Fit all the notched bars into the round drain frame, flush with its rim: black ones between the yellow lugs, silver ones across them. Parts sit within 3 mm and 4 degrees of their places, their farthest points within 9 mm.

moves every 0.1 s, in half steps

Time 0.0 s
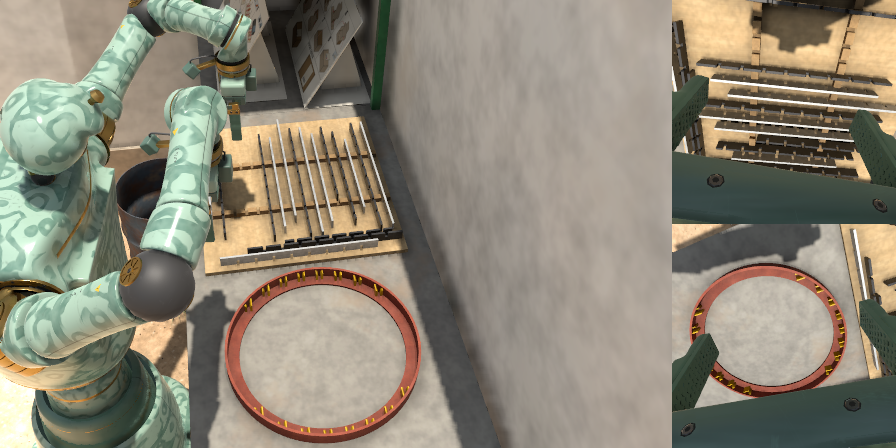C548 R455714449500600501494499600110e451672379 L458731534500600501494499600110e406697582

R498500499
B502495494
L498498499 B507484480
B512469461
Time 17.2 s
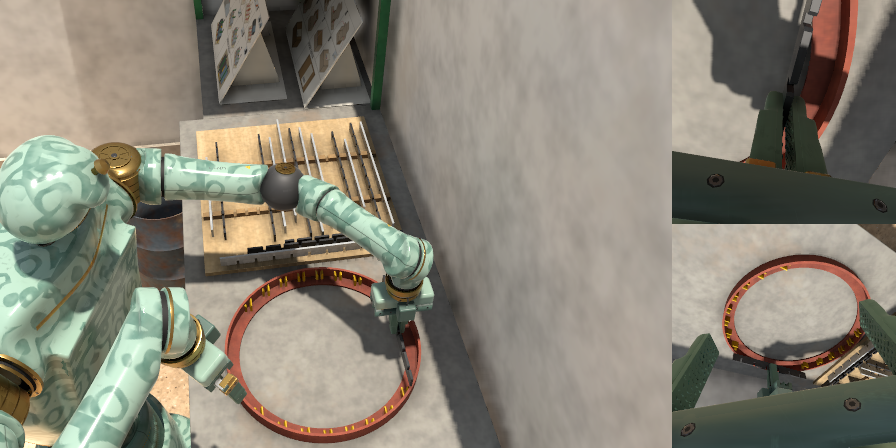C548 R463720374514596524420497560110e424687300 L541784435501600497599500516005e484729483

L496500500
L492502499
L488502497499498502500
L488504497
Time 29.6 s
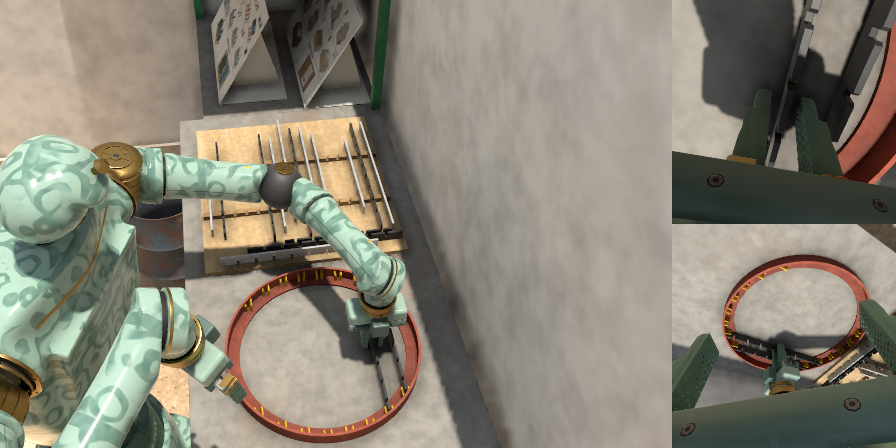C548 R463720374514596524420497560110e424687300 L529792433500600499599500516020e482735490

hold
L499492502
L500478500
L499458502
L495438506
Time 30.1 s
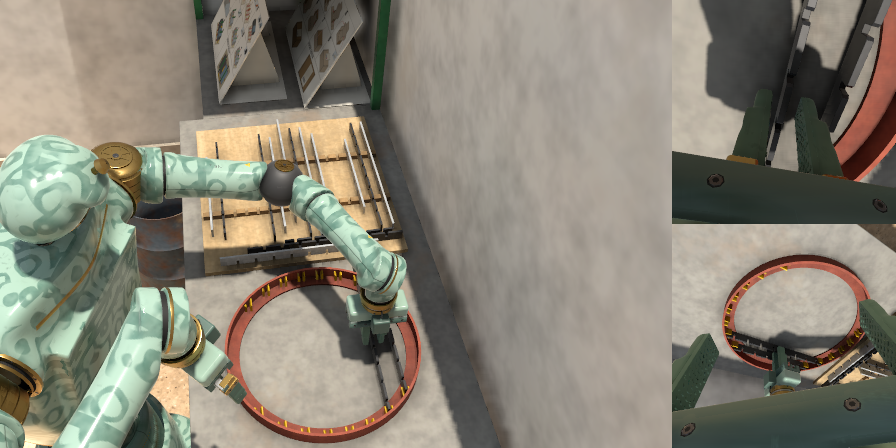C548 R463720374514596524420497560110e424687300 L529788433500600499599500516020e483733490

L486432522500500500497
L473442545
L461462572
L450482592
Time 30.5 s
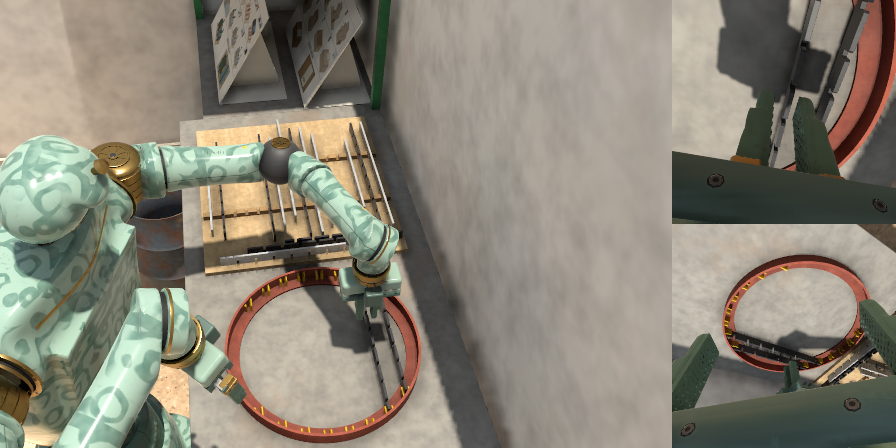C548 R463720374514596525420497560110e424687300 L525776441500600499599500516017e481726501

L444496602
L443500604501498503500
L442500606
L442502606
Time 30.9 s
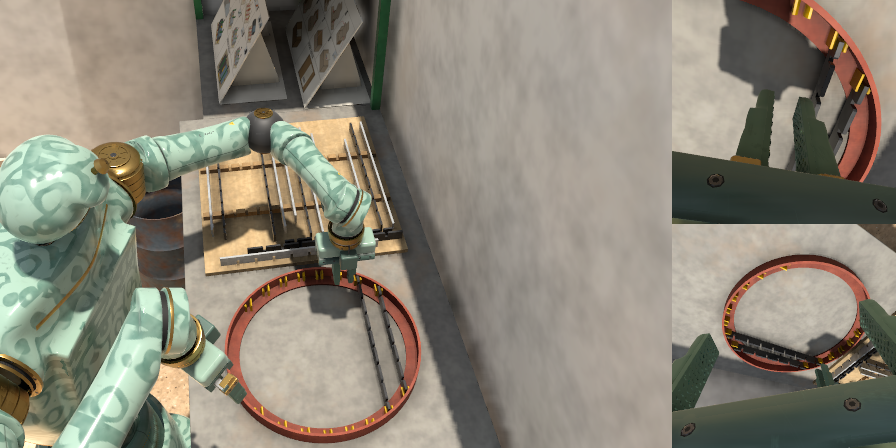C548 R463720374514596524420497560110e424687300 L515775460500600499599500517017e470725523

L442502606
L443500604
L443500604
L442500606
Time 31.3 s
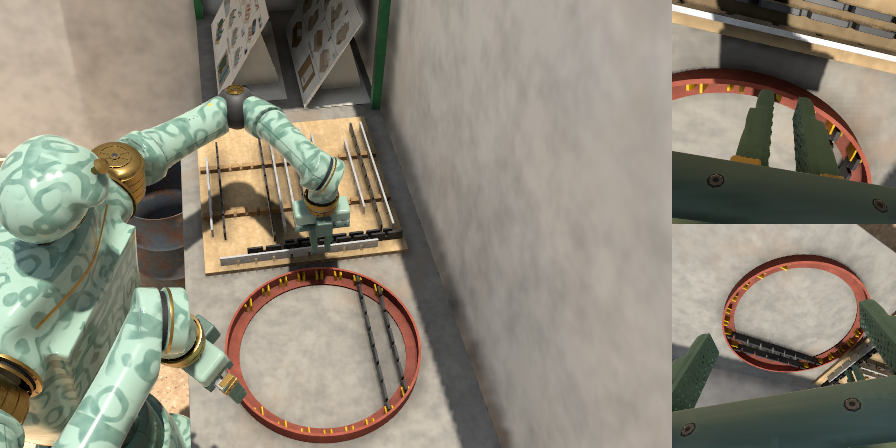C548 R463720374514596525420497560110e424687300 L502775484500600499599500517017e454724541

L442500606
L443502604
L443500604
L443500604
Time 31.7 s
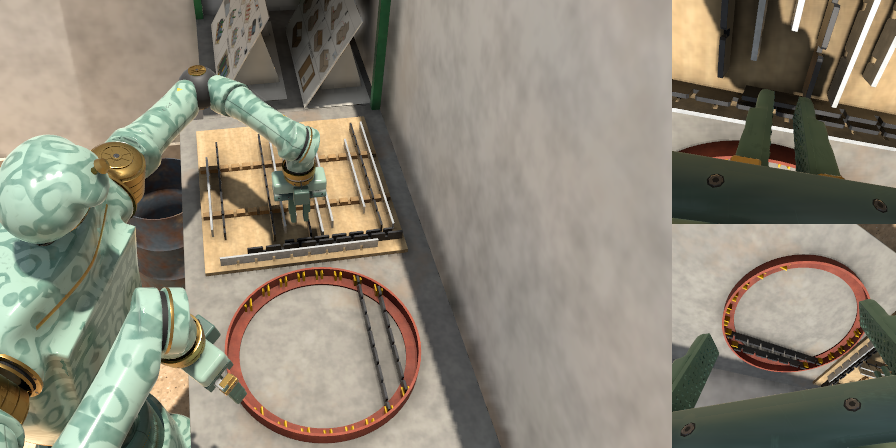C548 R463720374514596524420497560110e424687300 L490776506500600499599500517017e432721552

L444500602
L443500604
L445498603
L446498601e412486505
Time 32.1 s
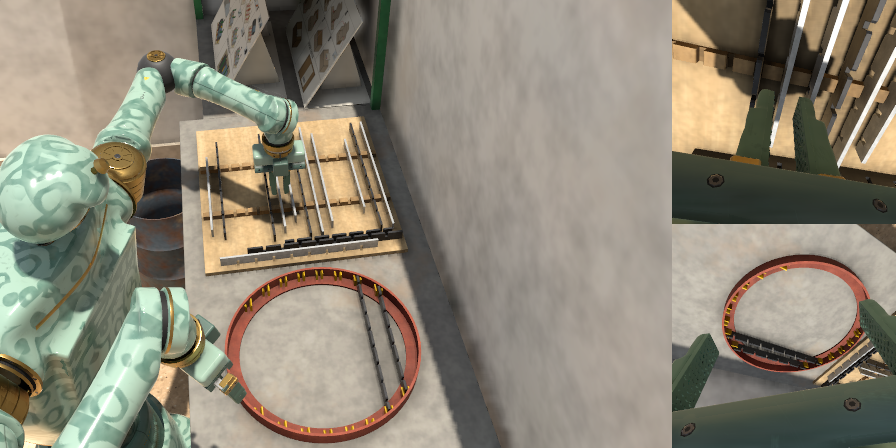C548 R463720374514596524420497560110e424687300 L479776528500600499599500517017e411716556

Re506504501 L452504588e424494499
L462512566
L477520542
L489524519
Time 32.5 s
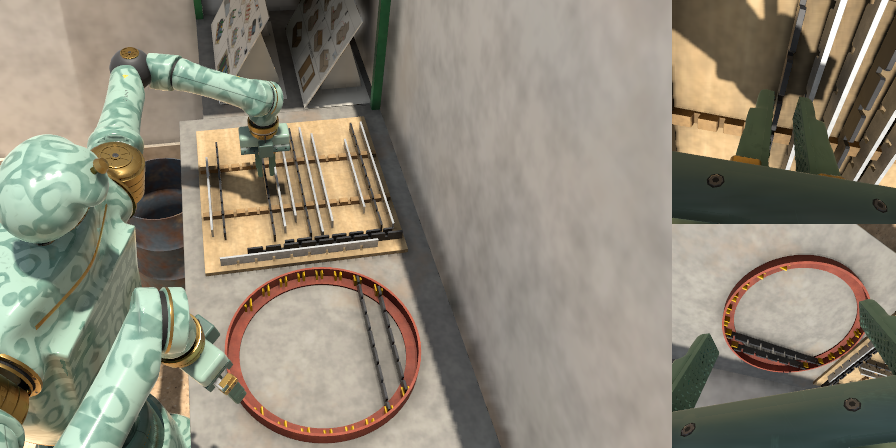C548 R463720374514596524420497560110e424688300 L470778542500600499599500517017e398715556

L498520505
L499510502
hold
hold
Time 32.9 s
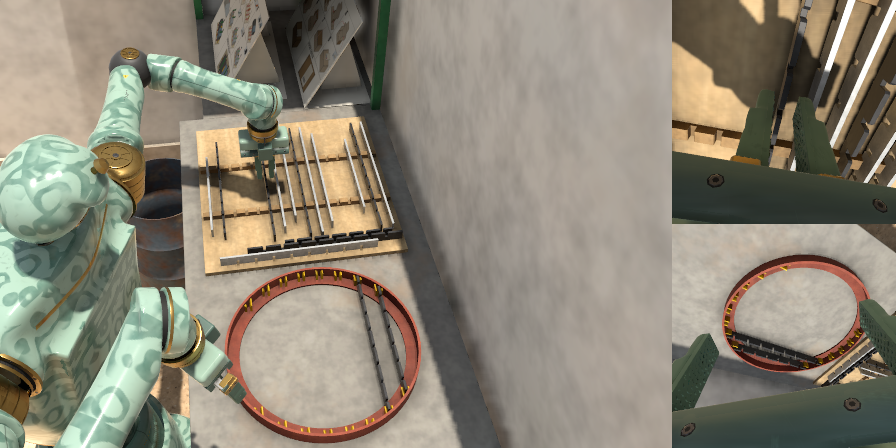C548 R463720374514596524420497560110e424688300 L470781543500600500599500517017e398715556

L500506500500498500500
L500512500
L500518500501498498500
L500522500
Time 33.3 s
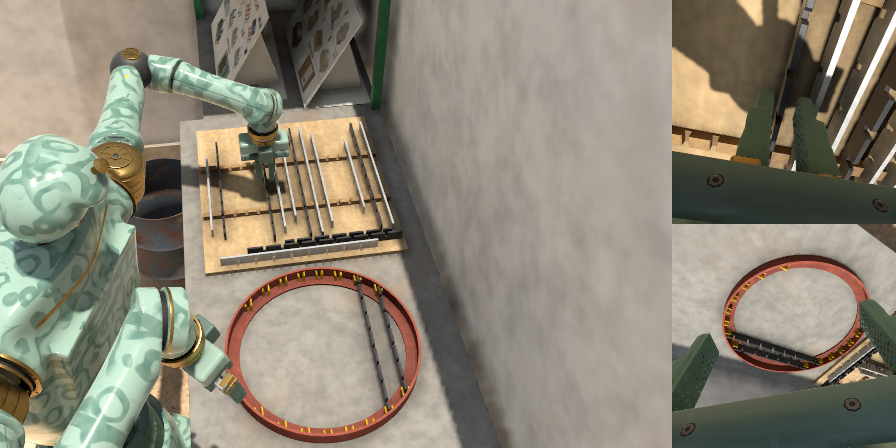C548 R463720374514596524420497560110e424688300 L470784543500600500598500518017e399715556

L500524500
L500524500
L500520500
L500514500
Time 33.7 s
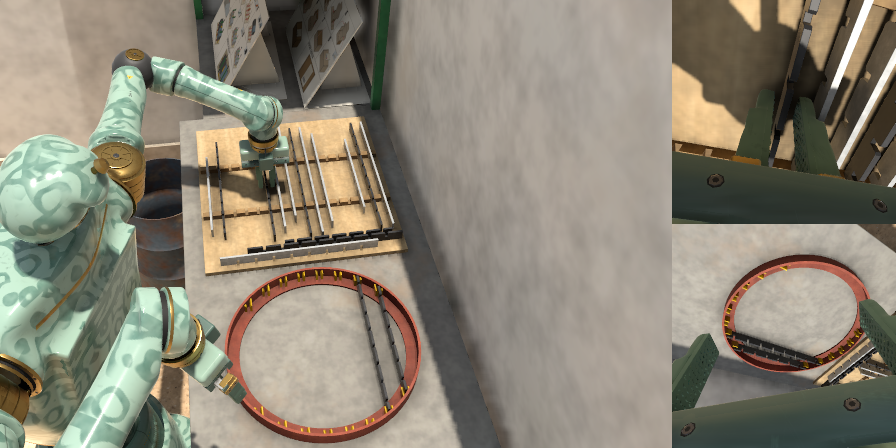C548 R463720374514596524420497560110e424688300 L470789543500600500598500518017e400715556

L500508500
hold
hold
L498498499500500500483
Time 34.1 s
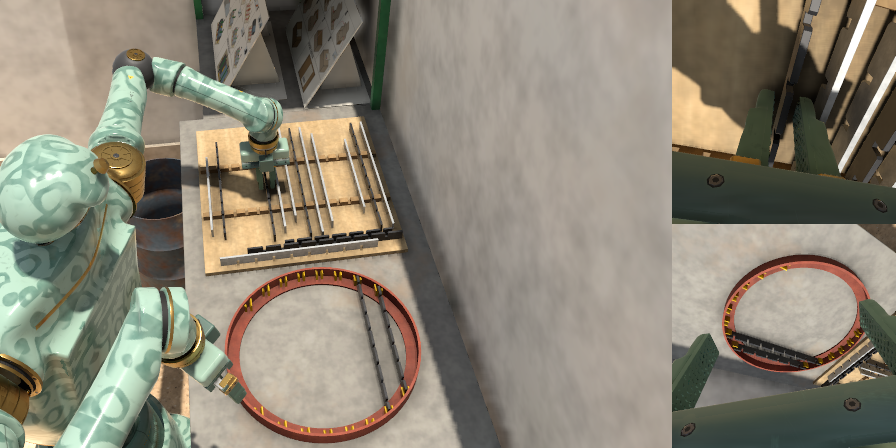C548 R463720374514596524420497560110e424688300 L470789543501600500598499518017e400715556

hold
hold
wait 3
L500486500
L500472500
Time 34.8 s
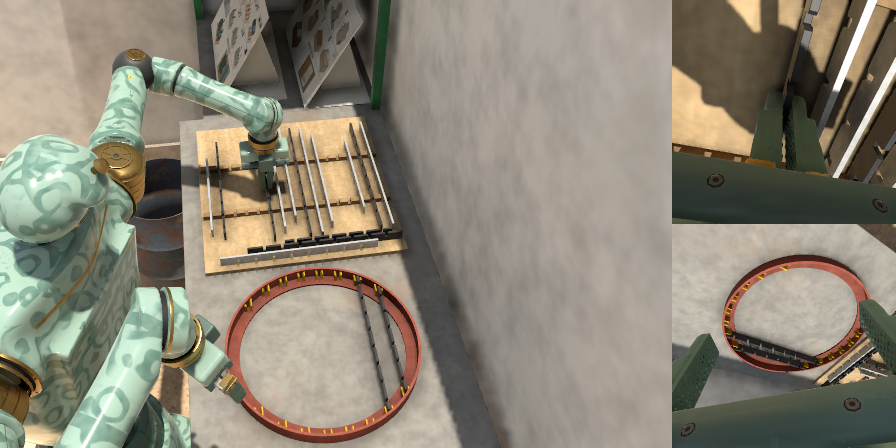C548 R463720374514596524420497560110e424688300 L470789543500600500598500518005e400715556

L500456500e489500500
L499444497e492500499
L502440490e498498499
L508446477
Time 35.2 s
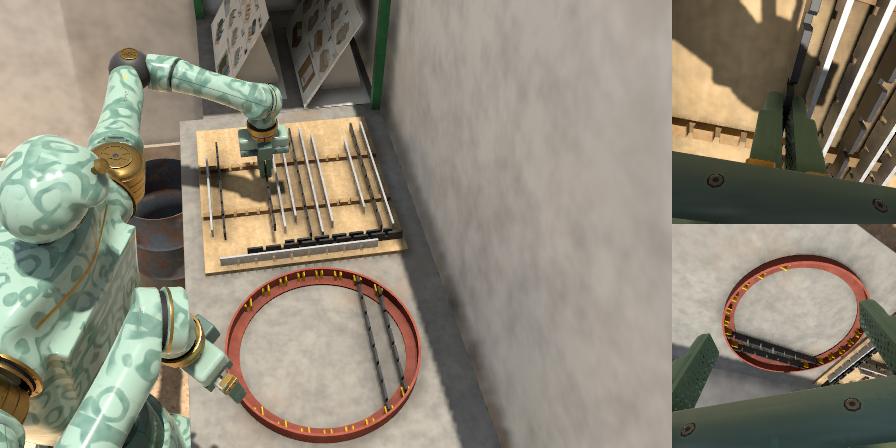C548 R463720374514596524420497560110e424688300 L470778543501600500598500518005e398715556

L522460451
L533478427
L540490410
L543496403
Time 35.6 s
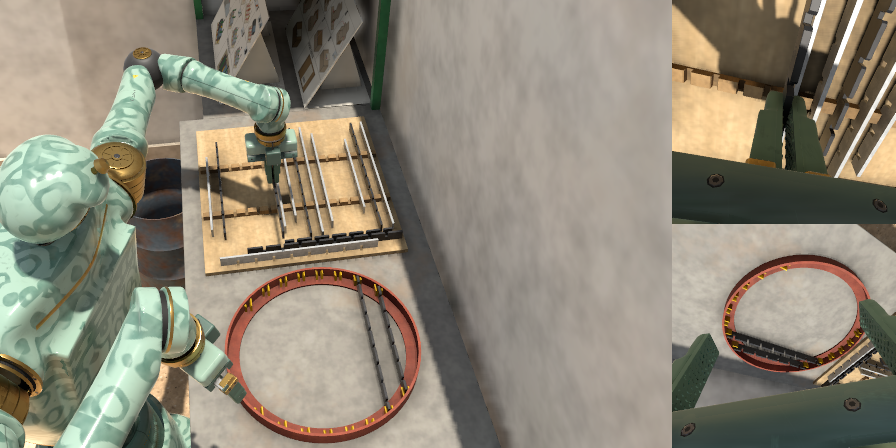C548 R463720374514596524420497560110e424688300 L477773529500600500598500519005e408715556

L543498399498502499500
L543498399
L542496401
L543498399
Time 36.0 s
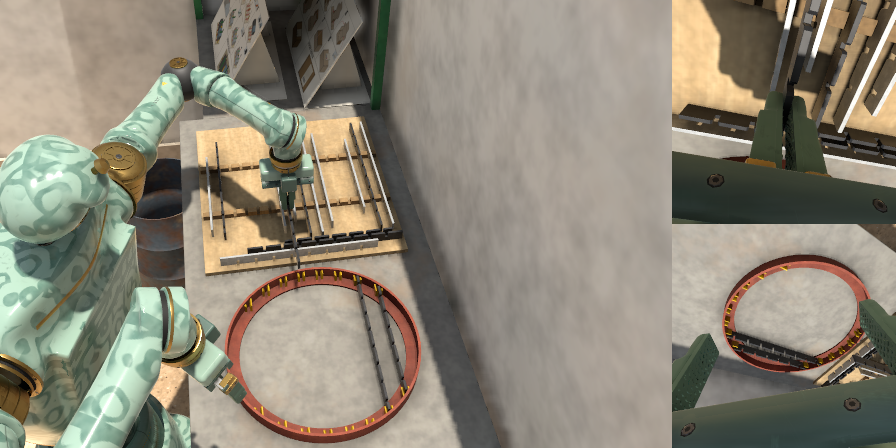C548 R463720374514596524420497560110e424688300 L486773508500600500598500518005e428720554

L546498398e601520460
L545498400
L545496400
L543496399498502499500
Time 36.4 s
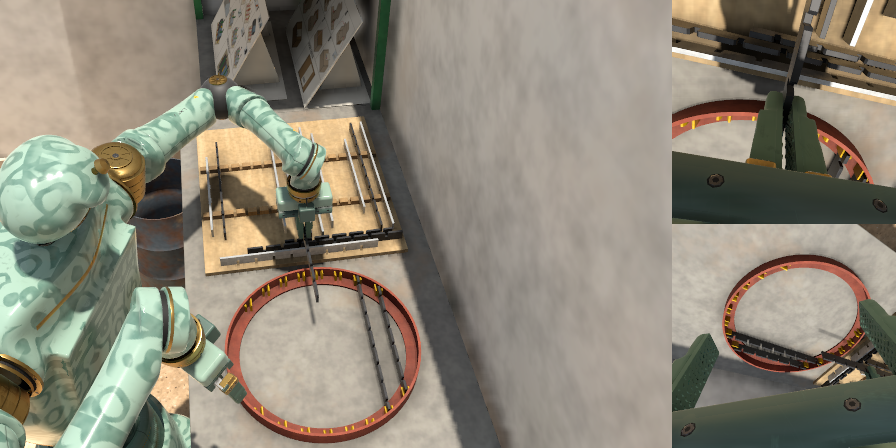C548 R463720374514596524420497560110e424688300 L495773486500600500598500518005e449724544

L542496401
L542496401
L543498399
L543498399
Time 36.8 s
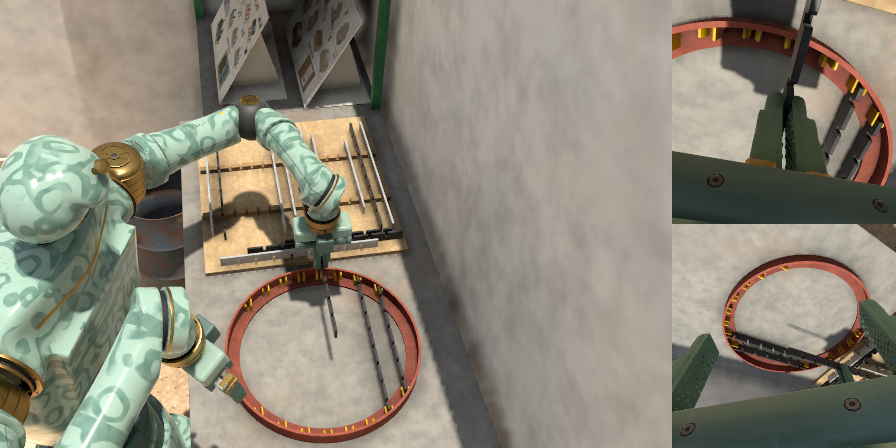C548 R463720374514596524420497560110e424688300 L503773468500600499599500517005e466725528

L545496400
L545496400
L544498401498502499500
L541500409
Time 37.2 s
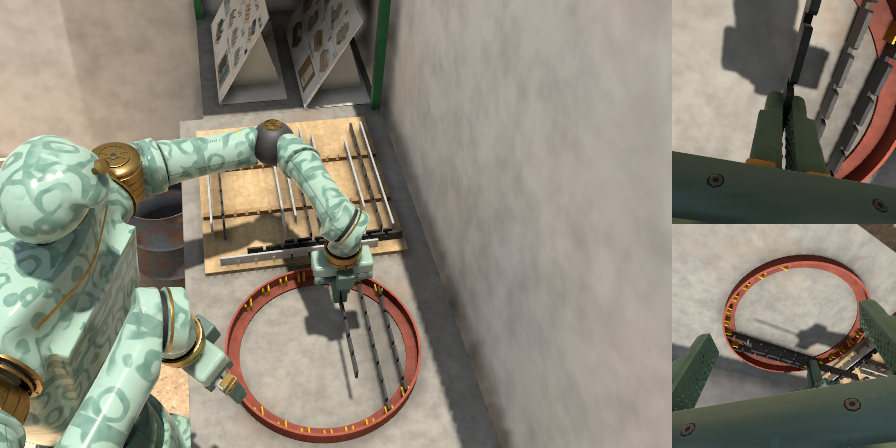C548 R463720374514596524420497560110e424688300 L514773444499600499599501517005e478725509

L533508427
L522520451
L514532473
L507538490
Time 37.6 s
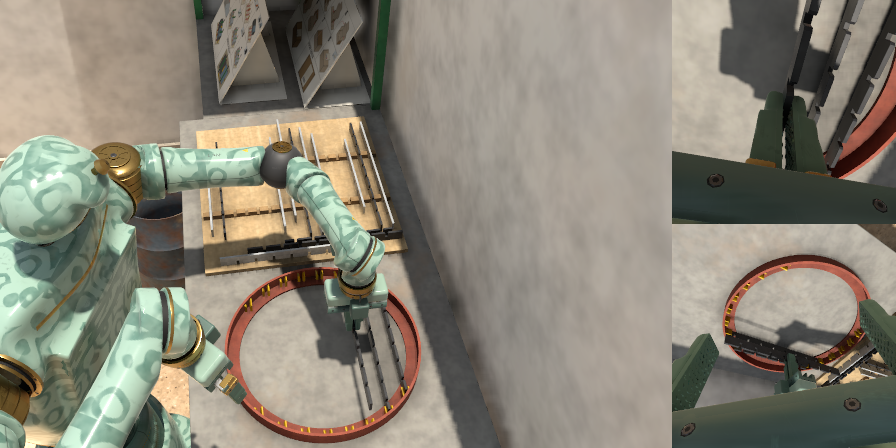C548 R463720374514596524420497560110e424688300 L519776432499600499599501516005e482728496

L503534499500500500500
L499526502
L499514502
hold
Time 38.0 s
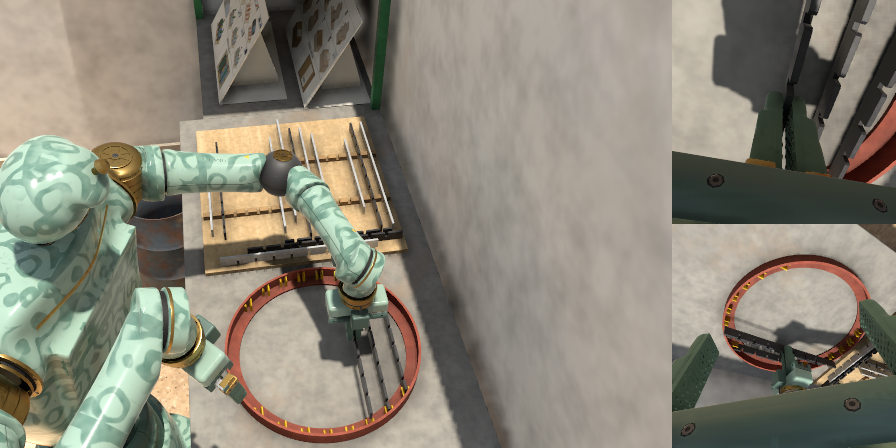C548 R463720374514596524420497560110e424688300 L519784431499600499599501516005e482732495

hold
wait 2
L500500500
L500506500
L498510499
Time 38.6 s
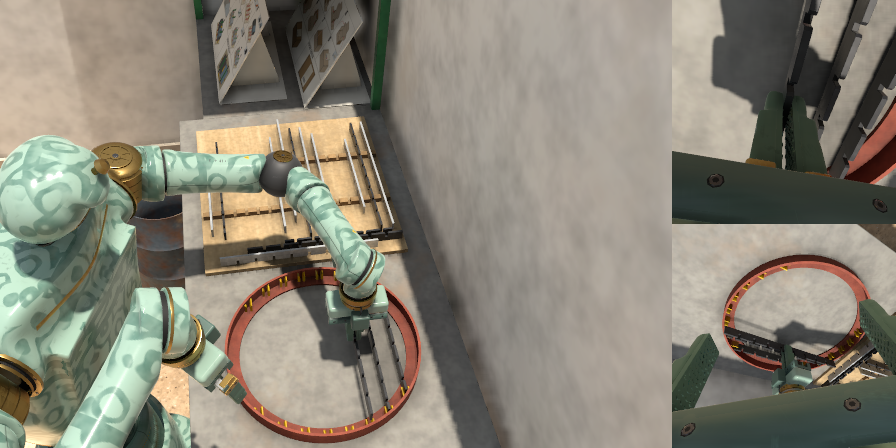C548 R463720374514596524420497560110e424688300 L519784432499600499599501516005e482732495

L498512499
L498512499
L500514500
L500516500
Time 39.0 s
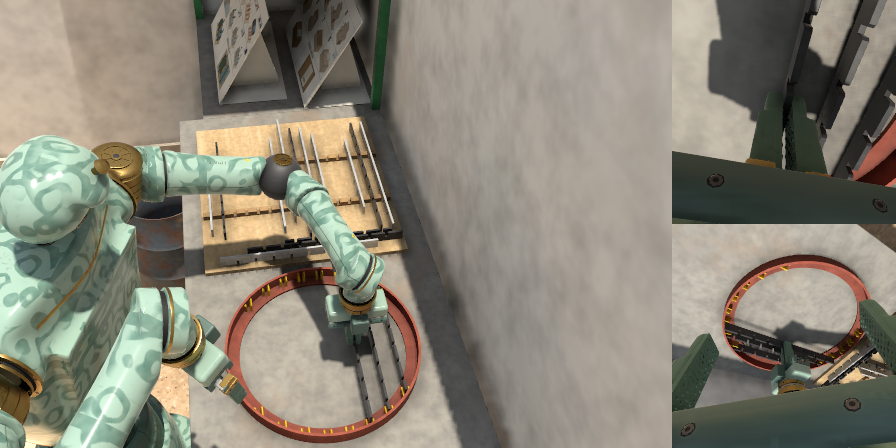C548 R463720374514596524420497560110e424688300 L519788431499600499599501516005e481734495

L498516499
L498514499
L497512501
L497506501
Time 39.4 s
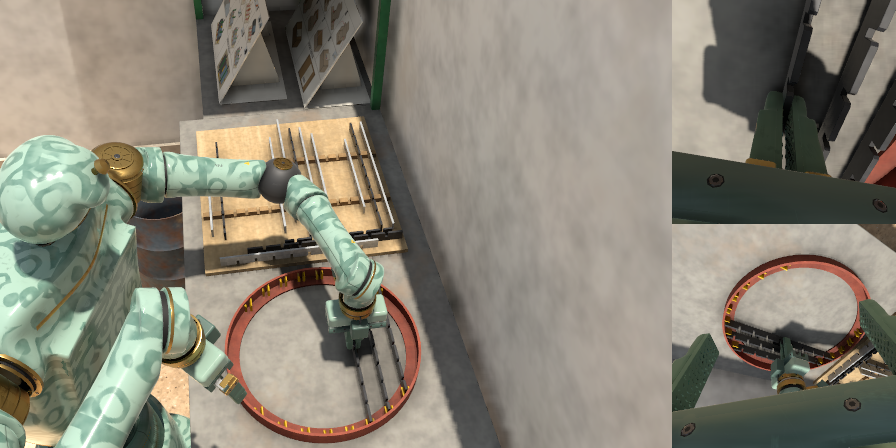C548 R463720374514596524420497560110e424688300 L519791431500600499599501516005e481736495

hold
hold
L500500500500500500515
hold
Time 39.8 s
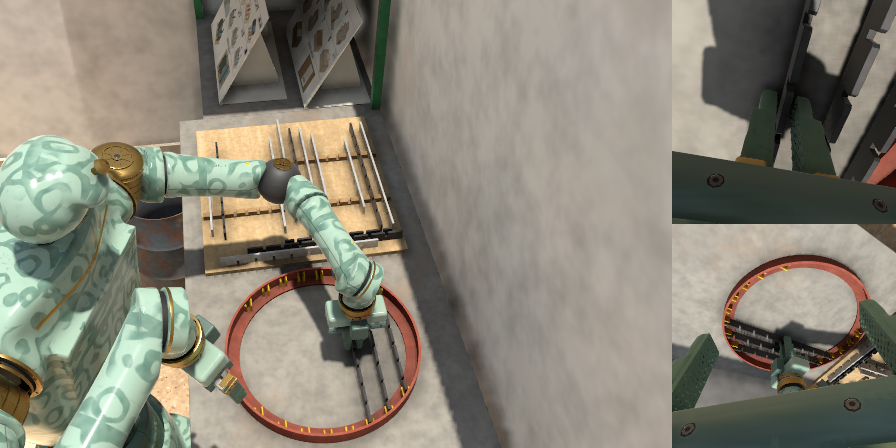C548 R463720374514596524420497560110e424688300 L519792431500600499599501516020e481736495

hold
hold
L498492499
L498480499
L498460504
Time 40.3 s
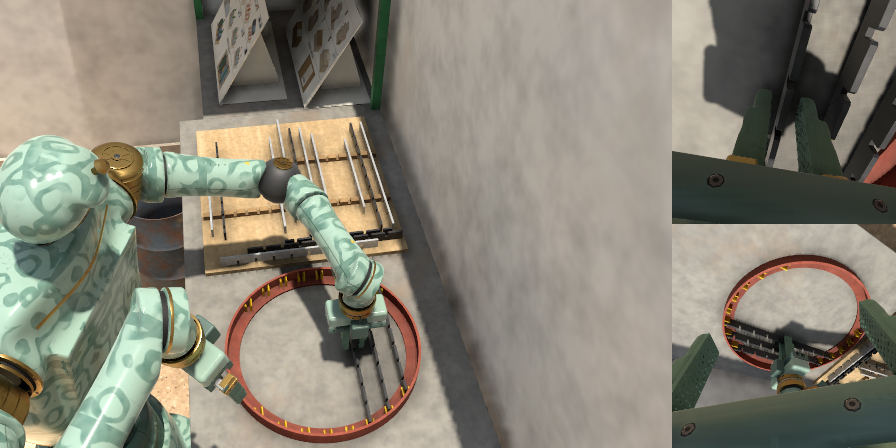C548 R463720374514596524420497560110e424688300 L519790431500600499599501516020e481736495

L499440506
L501432522502500501497
L503440547504500502500
L507458578506500501500
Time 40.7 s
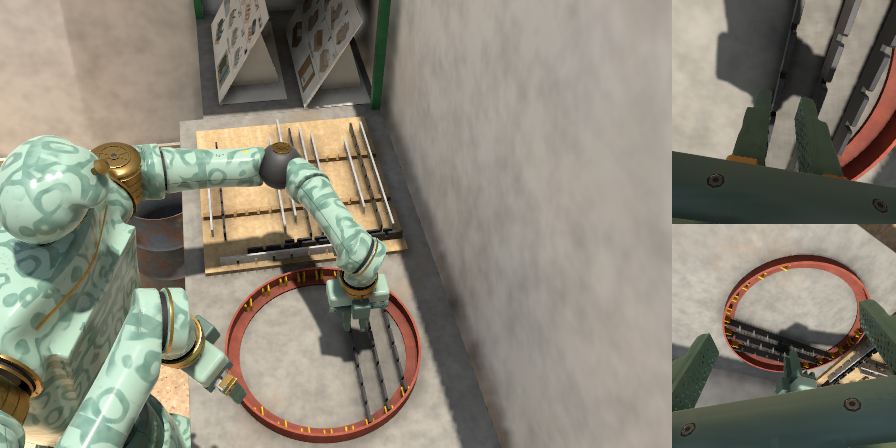C548 R463720374514596524420497560110e424688300 L520779435500600500599500516020e481728499

L508480600508500501500
L509494613510500502500
L509498618510498502500
L510498616510498502500
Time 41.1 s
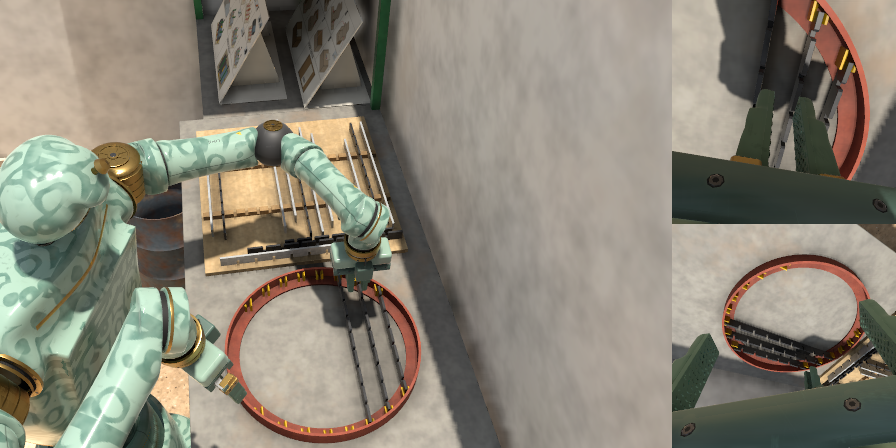C548 R463720374514596524420497560110e424688300 L522776455499600505599500516017e476725513

L511498619511500500500
L510500616511500500500
L510500616510500502500
L510498616510500502500
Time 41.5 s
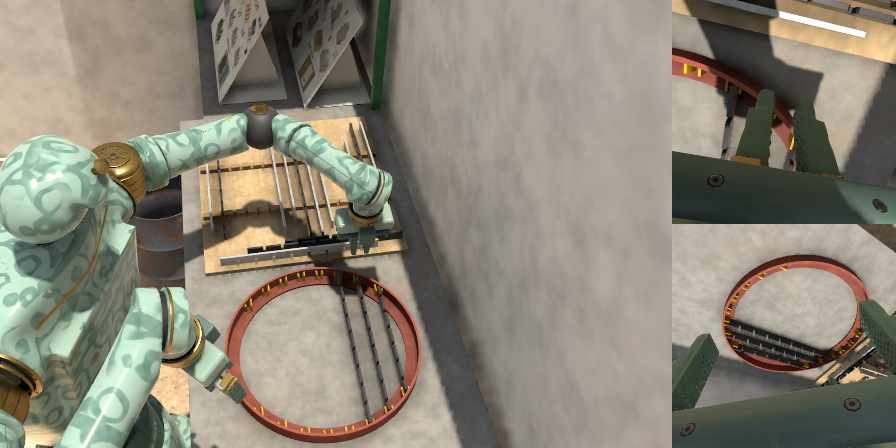C548 R463720374514596524420497560110e424688300 L524776483498599513599500517017e469725524

L510498614510500502500
L509498613511500500500
L510498616511500500500
L510498616511500500500
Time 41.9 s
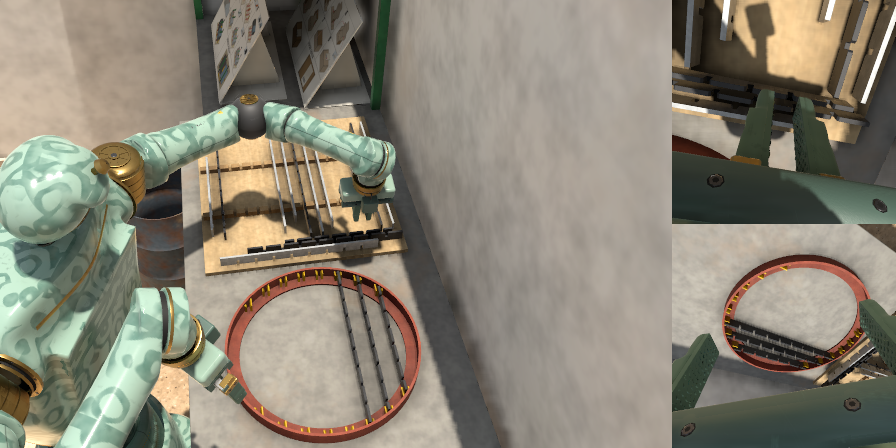C548 R463720374514596524420497560110e424688300 L526775505497598519599500517017e463725532

L510498616510500502500
L510498614511500500500
L510498614511498500500
L510496614511498500500
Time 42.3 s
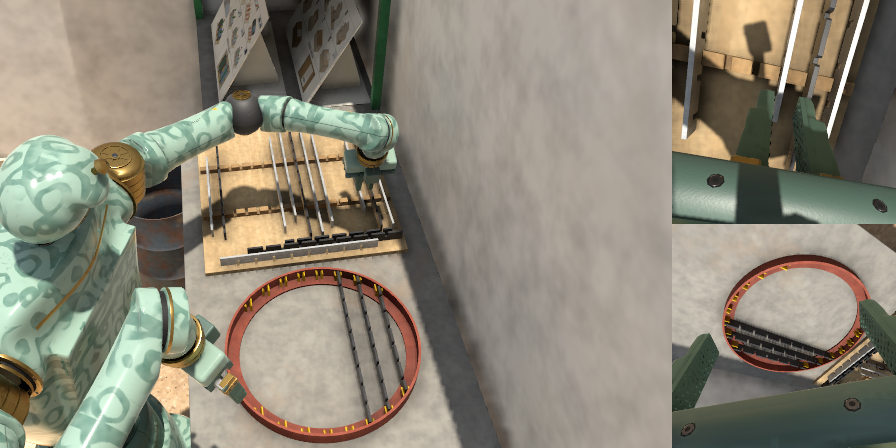C548 R463720374514596524420497560110e424688300 L529775532495596527598500517017e460726535

L510498610511500500500
L510502596509500500500
L506512570506500501500
L505520542504500500500
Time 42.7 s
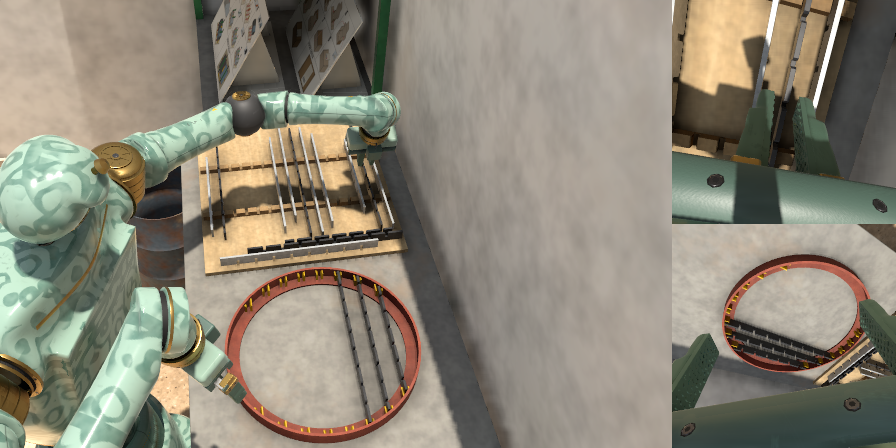C548 R463720374514596524420497560110e424688300 L530776551494595531598500518017e460726535

L505526518
L503522503
hold
hold
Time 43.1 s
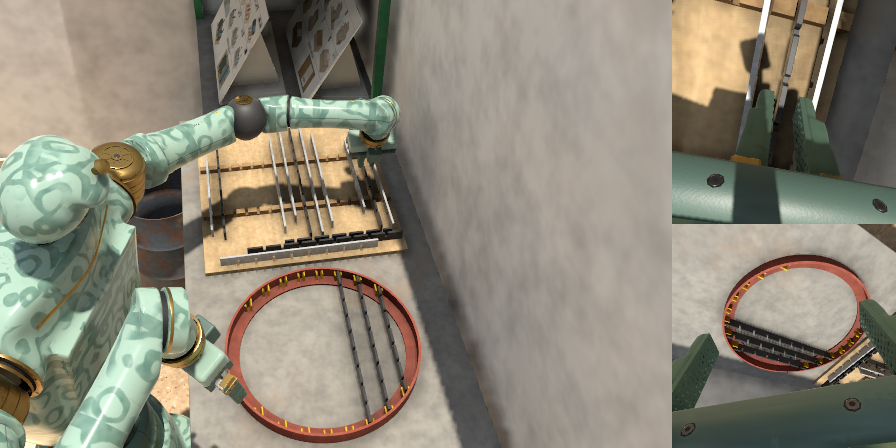C548 R463720374514596524420497560110e424688300 L531781555494594533598500518017e461728534

hold
L498504499501500498500
L498512499
L499518502
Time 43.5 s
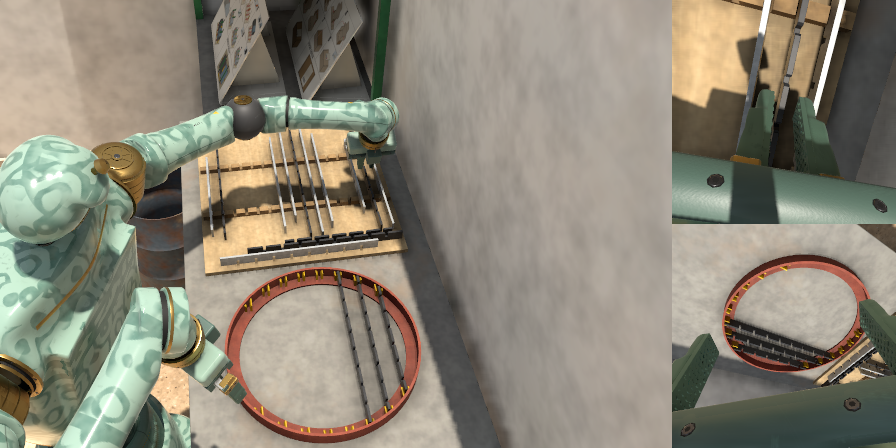C548 R463720374514596524420497560110e424688300 L531782555495594533598499518017e460728535

L500522500
L500524500
L498524499
L498520499
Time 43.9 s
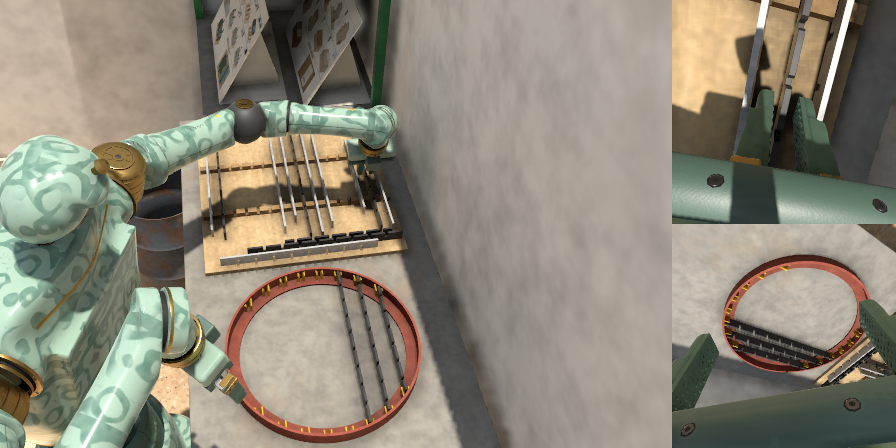C548 R463720374514596524420497560110e424688300 L531788555495594533598499518017e460730534

L500514500
hold
hold
hold
L498500499502502501483
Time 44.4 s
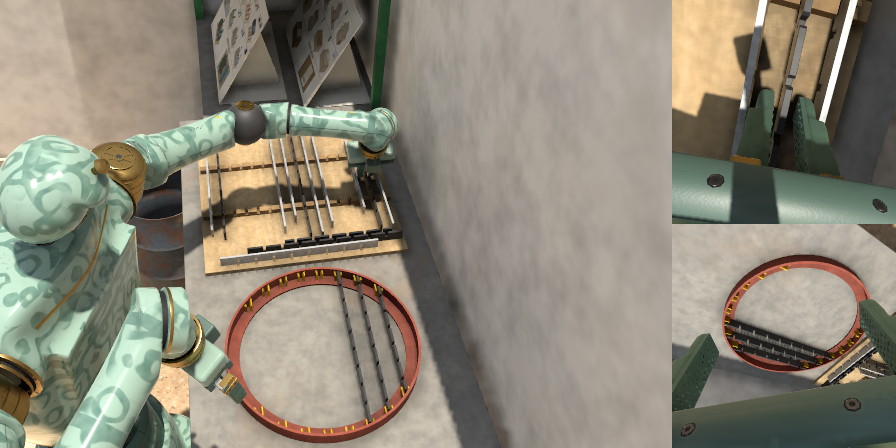C548 R463720374514596524420497560110e424688300 L531789555495594533598499518017e461731534

hold
L498498499500500500500
hold
hold
hold
